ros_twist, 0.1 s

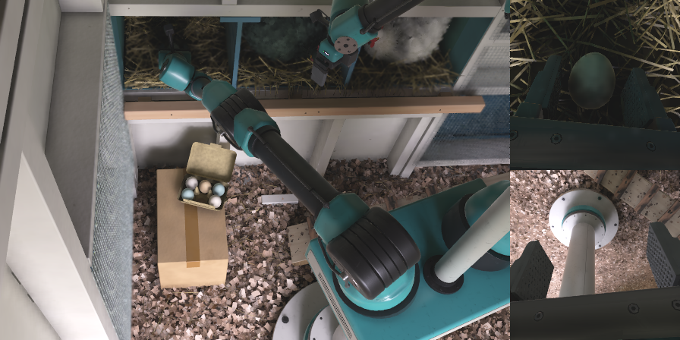R 530 0 900, 0 0 -100, 34 -94 0, 94. L 968 277 623, 85 -25 -45, -31 -95 -5, 59. Camera -242 655 1929, 46 -29 -84, -40 -91 9

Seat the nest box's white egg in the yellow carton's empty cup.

right_twist: {linear: {x: 0.000, y: 0.000, z: 0.000}, angular: {x: 0.00, y: 0.00, z: 0.00}}
right_gripper: {position: 0.094}
left_twist: {linear: {x: 0.004, y: -0.004, z: -0.002}, angular: {x: 0.00, y: 0.00, z: 0.00}}
left_gripper: {position: 0.055}
